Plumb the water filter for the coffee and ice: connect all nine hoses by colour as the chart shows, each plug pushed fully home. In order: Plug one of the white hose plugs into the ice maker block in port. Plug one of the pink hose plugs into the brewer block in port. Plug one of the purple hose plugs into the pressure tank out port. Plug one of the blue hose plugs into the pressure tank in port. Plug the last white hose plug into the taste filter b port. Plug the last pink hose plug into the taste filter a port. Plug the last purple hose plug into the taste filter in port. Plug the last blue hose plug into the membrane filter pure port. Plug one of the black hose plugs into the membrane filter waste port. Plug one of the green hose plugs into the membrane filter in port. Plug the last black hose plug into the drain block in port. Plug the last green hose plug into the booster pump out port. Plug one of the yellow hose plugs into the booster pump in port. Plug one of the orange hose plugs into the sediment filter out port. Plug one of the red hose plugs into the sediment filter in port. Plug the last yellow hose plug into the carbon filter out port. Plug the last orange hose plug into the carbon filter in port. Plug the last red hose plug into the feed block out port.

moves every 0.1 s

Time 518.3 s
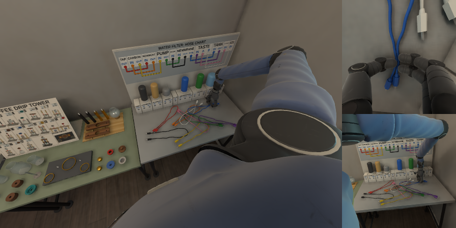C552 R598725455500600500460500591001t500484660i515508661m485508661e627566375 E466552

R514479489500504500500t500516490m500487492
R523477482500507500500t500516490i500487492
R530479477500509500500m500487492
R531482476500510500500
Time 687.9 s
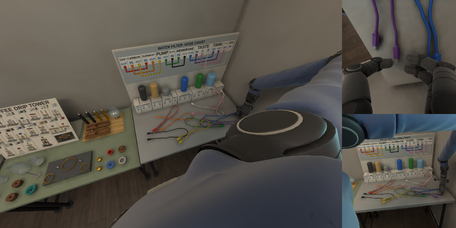C552 R653721403500598480515520597026t500475659i515523661m485523660e657553345 E466552

R495498497504495500500
R494498497504495500500
R493499497504494500500
R494499498504494500500
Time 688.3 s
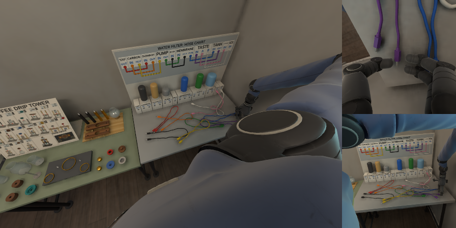C552 R651721403501599485508515599026t500475659i515523661m485523660e658550343 E466552

R494499497504494500500
R495498497504494500500
R494498498504495500500
R494498498504495500500
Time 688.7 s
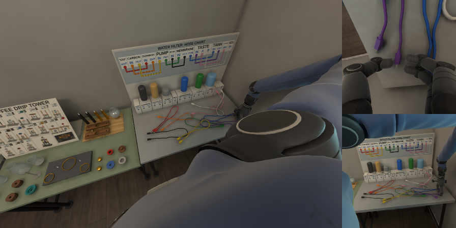C552 R649721402502600491498509600026t500475659i515523661m485523660e660548341 E466552

R494499498505494500500
R494499498505494500500
R494498498504495500500
R494499497504495500500
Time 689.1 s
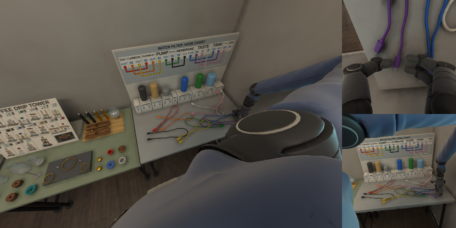C552 R646721402503600498489502599026t500475659i515523661m485523660e661545339 E466552

R497501498
R499503498
R500504498
R499504498
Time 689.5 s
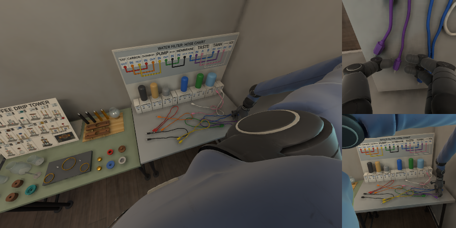C552 R645723402503600500486500599026t500475659i515523661m485523660e661546340 E466552

R499504499
R500503499
R500503499
R500504499
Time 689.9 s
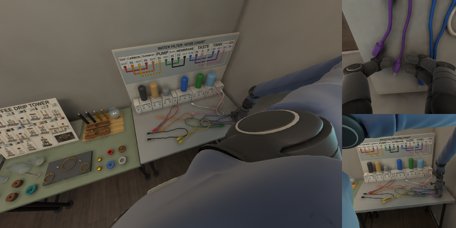C552 R645726402503600500486500599026t500475659i515523661m485523660e660547341 E466552

R500504499
R500497498
hold
hold
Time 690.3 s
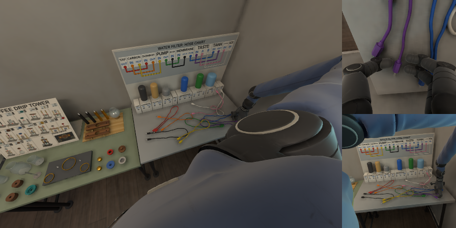C552 R645726402503600500486500599026t500475659i515524660m485523660e660547341 E466552

hold
R499498499
hold
Rt500505500i500495500m500495500
hold
